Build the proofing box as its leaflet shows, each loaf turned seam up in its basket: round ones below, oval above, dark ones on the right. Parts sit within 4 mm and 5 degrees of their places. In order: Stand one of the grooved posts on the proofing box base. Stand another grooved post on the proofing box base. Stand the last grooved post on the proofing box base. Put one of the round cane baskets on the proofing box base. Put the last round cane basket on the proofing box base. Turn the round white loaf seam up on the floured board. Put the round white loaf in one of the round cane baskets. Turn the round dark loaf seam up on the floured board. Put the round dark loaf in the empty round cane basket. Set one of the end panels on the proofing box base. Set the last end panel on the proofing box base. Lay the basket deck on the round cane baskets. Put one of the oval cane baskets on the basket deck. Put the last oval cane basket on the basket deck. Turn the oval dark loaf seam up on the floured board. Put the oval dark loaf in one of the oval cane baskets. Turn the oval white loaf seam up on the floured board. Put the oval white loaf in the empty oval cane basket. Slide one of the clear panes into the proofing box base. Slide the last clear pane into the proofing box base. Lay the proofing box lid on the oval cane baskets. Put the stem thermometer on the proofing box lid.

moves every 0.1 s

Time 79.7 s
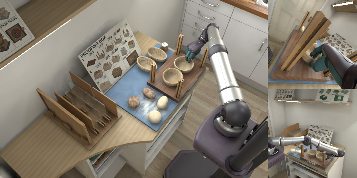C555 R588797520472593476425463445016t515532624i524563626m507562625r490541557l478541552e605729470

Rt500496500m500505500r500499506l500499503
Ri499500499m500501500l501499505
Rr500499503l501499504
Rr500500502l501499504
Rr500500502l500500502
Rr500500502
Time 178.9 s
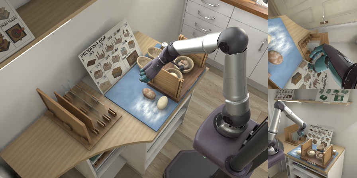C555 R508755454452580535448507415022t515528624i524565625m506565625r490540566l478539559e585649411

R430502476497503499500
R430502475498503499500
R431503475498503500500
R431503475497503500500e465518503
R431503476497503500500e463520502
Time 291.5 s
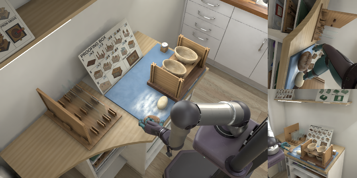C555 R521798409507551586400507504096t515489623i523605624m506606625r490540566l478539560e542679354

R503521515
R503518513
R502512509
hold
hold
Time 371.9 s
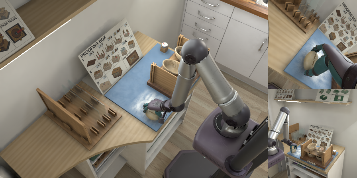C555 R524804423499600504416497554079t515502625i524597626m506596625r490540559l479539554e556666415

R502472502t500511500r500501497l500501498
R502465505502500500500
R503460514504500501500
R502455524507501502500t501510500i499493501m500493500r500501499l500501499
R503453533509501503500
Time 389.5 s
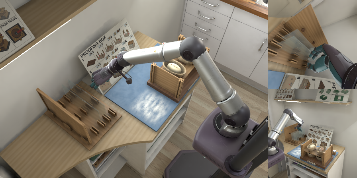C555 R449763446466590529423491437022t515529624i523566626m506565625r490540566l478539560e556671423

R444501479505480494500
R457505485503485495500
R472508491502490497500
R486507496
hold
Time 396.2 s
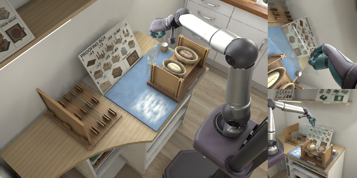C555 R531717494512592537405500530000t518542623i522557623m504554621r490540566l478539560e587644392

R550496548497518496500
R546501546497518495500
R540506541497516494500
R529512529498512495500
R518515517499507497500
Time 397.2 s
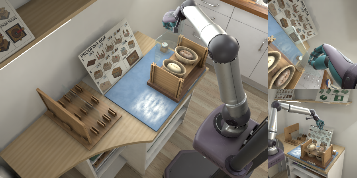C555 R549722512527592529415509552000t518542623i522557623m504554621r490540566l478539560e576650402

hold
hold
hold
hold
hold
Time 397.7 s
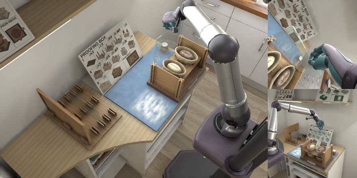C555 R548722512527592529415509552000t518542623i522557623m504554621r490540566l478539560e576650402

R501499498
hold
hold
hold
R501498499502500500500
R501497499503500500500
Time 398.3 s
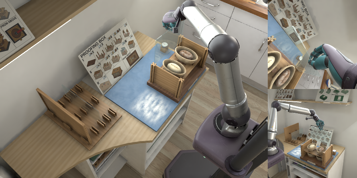C555 R548723512527592529415509552000t518542623i522557623m504554621r490540566l478539560e576649402

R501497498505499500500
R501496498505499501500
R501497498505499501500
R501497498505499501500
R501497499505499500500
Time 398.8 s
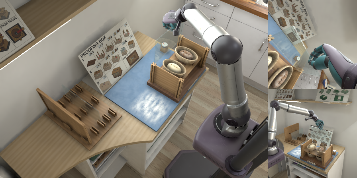C555 R548722512526590535414505551000t518542623i522557623m504554621r490540566l478539560e578648399

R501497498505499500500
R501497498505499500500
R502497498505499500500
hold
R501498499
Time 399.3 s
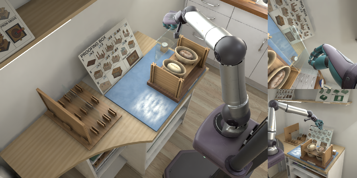C555 R549721512525587541414501550000t518542623i522557623m504554621r490540566l478539560e580647397

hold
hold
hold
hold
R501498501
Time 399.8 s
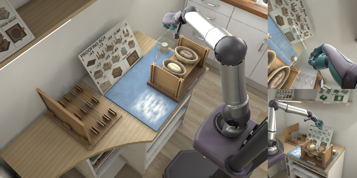C555 R548721512525587542413501550000t518542623i522557623m504554621r490540566l478539560e580647397

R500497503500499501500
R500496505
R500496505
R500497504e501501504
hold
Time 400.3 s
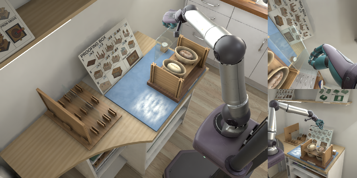C555 R548720514524587542413500549000t518542623i522557623m504554621r490540566l478539560e580647399

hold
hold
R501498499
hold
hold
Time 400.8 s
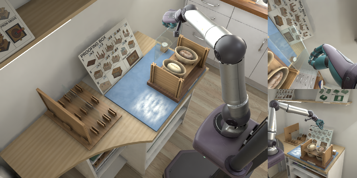C555 R548720514524587542413500549000t518542623i522557623m504554621r490540566l478539560e580647399

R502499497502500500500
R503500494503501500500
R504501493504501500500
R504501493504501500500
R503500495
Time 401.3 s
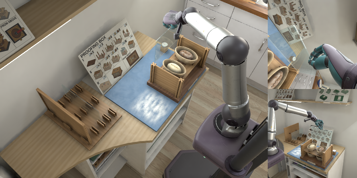C555 R548720513525586545413499550000t518542623i522557623m504554621r490540566l478539560e582646397

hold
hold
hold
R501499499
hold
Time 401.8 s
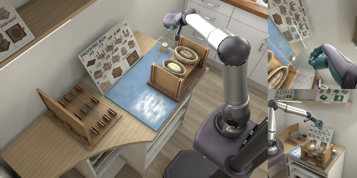C555 R549721512525585546414498550000t518542623i522557623m504554621r490540566l478539560e583646396

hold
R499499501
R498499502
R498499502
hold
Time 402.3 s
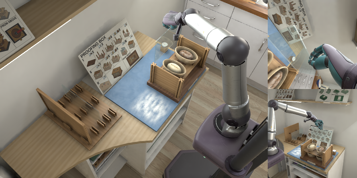C555 R548721513525585546414498550000t518542623i522557623m504554621r490540566l478539560e582646397

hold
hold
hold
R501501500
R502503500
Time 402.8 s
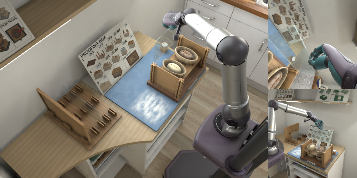C555 R548721513525585546414498550000t518542623i522557623m504554621r490540566l478539560e582647397

R502505500
R502506499
R502507499
R501506499
R501504499
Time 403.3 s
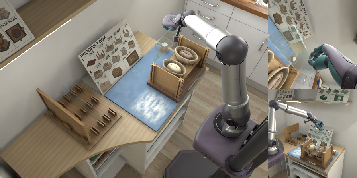C555 R548724513525585546414498550000t518542623i522557623m504554621r490540566l478539560e581647398

hold
hold
hold
R502506498502500501500
R503513497503500502500
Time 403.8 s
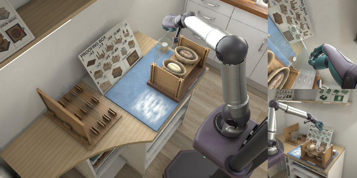C555 R548726513524585547413497550000t518542623i522557623m504554621r490540566l478539560e581647398

R504523497
R503530497
R502537498
R502540498
R502541499
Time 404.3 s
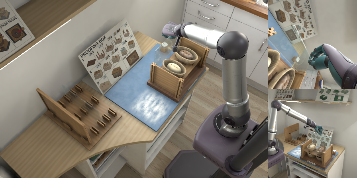C555 R549738512523584548414495550000t518542623i522557623m504554621r490540566l478539560e584647404

R502540499
R502539499e540507544
R502539498e545511547
R501534499
R499530499501500501500
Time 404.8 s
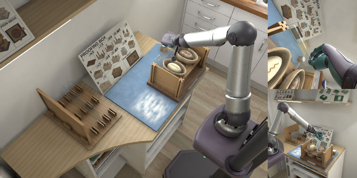C555 R549756512524584548414496550000t518542623i522557623m504554621r490540566l478539560e597651421

R499525499
R499521498
R500514499
hold
R500502499
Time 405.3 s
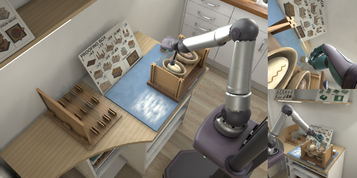C555 R549763512524584549414495551000t518542623i522557623m504554621r490540566l478539560e603655430

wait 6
R500500498
hold
hold
hold
R501500499t500508497i499496498m500498499
Rt501500500i500499500m500499500
Rt500498500i500502500m500502500
R501498499t500496500i500504501m500505501
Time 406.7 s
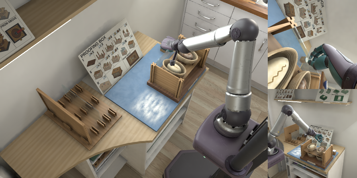C555 R549764512523584549414495550002t518540624i522559624m504555621r490540566l478539560e603656430

R501490499t499490500i500507501m500509502
R501481499t498489500i501507501m501510503
R500474499t498492501i501503501m502505503
R500474499t498496501i501500501
R500482499m501500501
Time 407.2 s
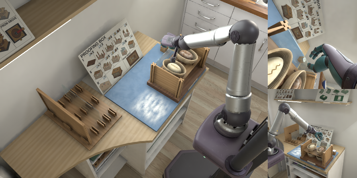C555 R549756512523584549414495550021t516528625i523565625m506565625r490540566l478539560e600652424

Ri501500500
hold
hold
R501499500
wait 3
R491499493500497500500
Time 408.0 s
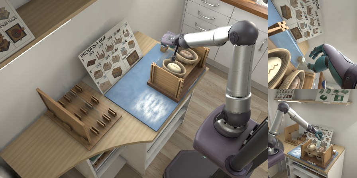C555 R549755512523584549414495550022t515528625i524565625m506565625r490540566l478539560e599651422

R481499486500494500500
R466498476499490499500
R455498470499487499500
R446498465499485499500
R442499462499483499500
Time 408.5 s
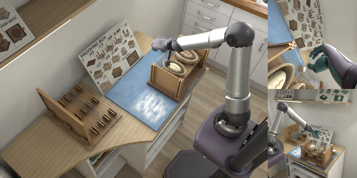C555 R535755503518584551408496538022t515528625i524565625m506565625r490540566l478539560e594650419

R441499461499482499500
R441499461499481499500
R441500461499481499500
R441501461498480499500
R440501461498480499500e472506493
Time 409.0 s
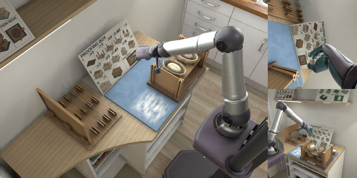C555 R507755485504585552400499510022t515528625i524565625m506565625r490540566l478539560e584651414

R441501461498479500500e475507496
R441501461498479500500e476509499
R442501461498479500500e474510499
R442501460498478499500e472512499
R442501460498478499500e471514499
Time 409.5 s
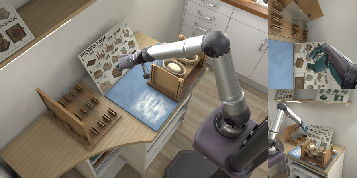C555 R482756468490587549402500480022t515528625i524565625m506565625r490540566l478539560e573654412

R442501460498477499500e470516500
R442501460497477499500e469518501
R442501460497478499500e468521501
R443502460498478498500e466524502
R443504461498478499500
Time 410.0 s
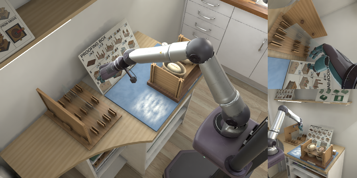C555 R458757451478589541413502450022t515528625i524565625m506565625r490540566l478539560e560662412

R442505462498479499500
R442507463497480499500
R442509464497480499500
R445511466497482500500
R450513470498484500500e463551503
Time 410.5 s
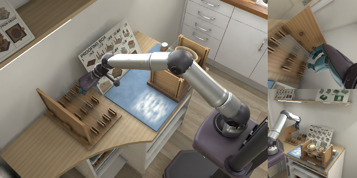C555 R433761436470590530431501428022t515528625i524565625m506565625r490540566l478539560e543677411

R462515478499488501500
R475515486499492501500
R487511494
R495505497
hold
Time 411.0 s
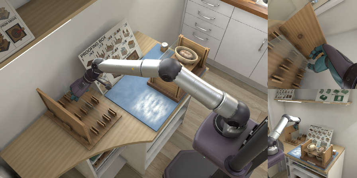C555 R424766431467591526438500422022t515528625i524565625m506565625r490540566l478539560e535690412

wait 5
R503498501
hold
hold
hold
hold
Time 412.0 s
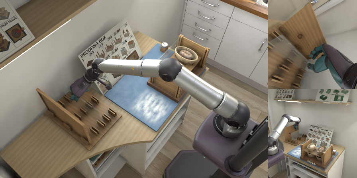C555 R424766431467591526438500422022t515528625i524565625m506565625r490540566l478539560e536690412

R502505500
R502512501
R501519502
R501521502
R500519502
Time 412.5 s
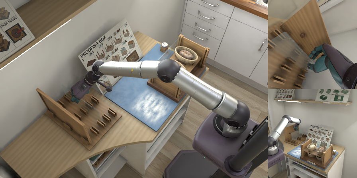C555 R424772431467591526438500422022t515528625i524565625m506565625r490540566l478539560e534693413

R500516502
R501510501
hold
R502501500
hold
hold
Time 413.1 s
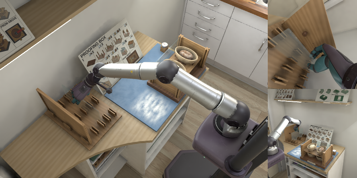C555 R424775432467591526438500422022t515528625i524565625m506565625r490540566l478539560e533695414

Rt500508500i497496500m498495501
Rt501515497i498491497m498491496
Rt502516497i498491497m499491496
Rt502516496i499491497m500491496
Rt502515495i499491496m500492495
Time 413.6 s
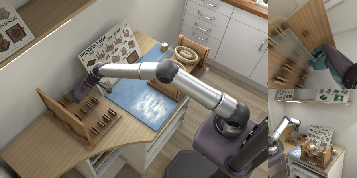C555 R424775432467591526438500422001t516541623i521557623m504557623r490540566l478539560e533695414

Rt502518493m500492495
Rt502520491
hold
Rm501492496
Rt503518492
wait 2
R502496500
R502492500
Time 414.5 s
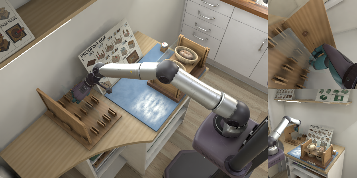C555 R424775432467591526438500422000t516542623i521557623m504557622r490540566l478539560e533695414

R502487500
R501481500
R501475500
R501469499
R502469499
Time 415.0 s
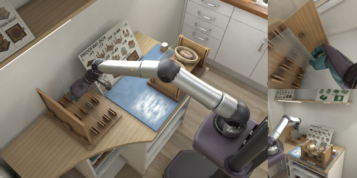C555 R424767432467591526438500422000t517542623i521557623m504557622r490540566l478539560e534692412

R502474500
R502482500
hold
hold
hold
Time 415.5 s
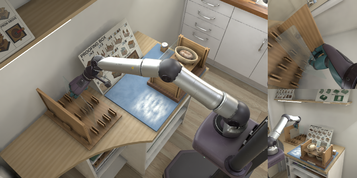C555 R424762431467591526438500422000t518542623i521558623m504555622r490540566l478539560e535689411

hold
R512494503498502501500e509490508
R524490505496504503500
R539484509494506506500
R551480510493508507500
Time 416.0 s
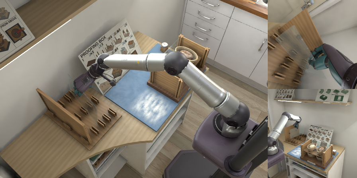C555 R431759434464590524434494425000t518542623i521558623m504555621r490540566l478539560e541682414

R558478512492510507500
R561477513492511507500
R562477514493511507500
R562476515493511506500e556465510
R561475515494511505500e555468505
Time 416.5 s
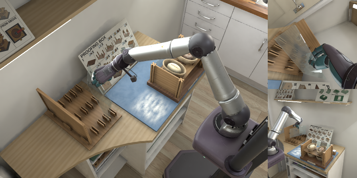C555 R455750440459589520425480437000t518542623i521558623m504555622r490540566l478539560e563664420

R560475516494512504500
R560474516495512503500
R560474517496512502500
R559474518496512501500
R558474518497513501500
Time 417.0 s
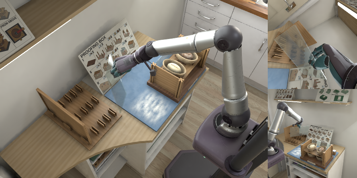C555 R479740448459589522416473453000t518542623i521558623m504555622r490540566l478539560e584652417

R558474519497513500500
R558474518498514500500
R558474519499514499500
R558475518499515498500
R559477518500516498500
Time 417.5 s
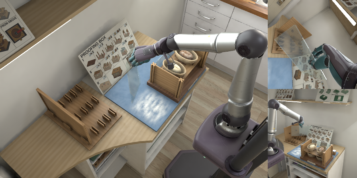C555 R502729456465589528408473471000t518543623i521558623m504555622r490540566l478539560e598644402

R559479518500517498500
R560480518501517497500
R560481517501518497500
R561483517502519496500
R561484516503520496500
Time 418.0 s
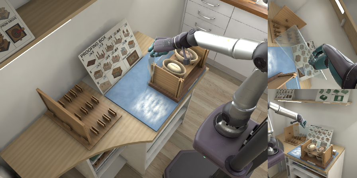C555 R527722464477590537403477495000t518543623i521558623m504555622r490540566l478539560e607641385

R561486516503520495500
R561487516503521495500
R561488516502521494500
R561489517501520493500
R561491518500520493500
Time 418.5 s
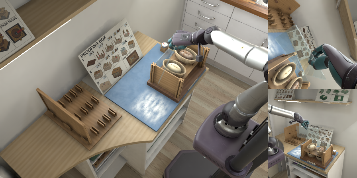C555 R552717472495590544404484522000t518543623i521558623m504555622r490540566l478539560e612642371

R561493519498519492500
R561495520496518491500
R560497520495517490500
R558502520493516489500
R553506519492515489500
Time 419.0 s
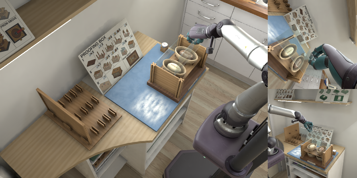C555 R577717480517591537411499546000t518543623i521558623m504555621r490540566l478539560e610642368

R539512514493511491500
R524515509
R511512504498503497500
hold
hold
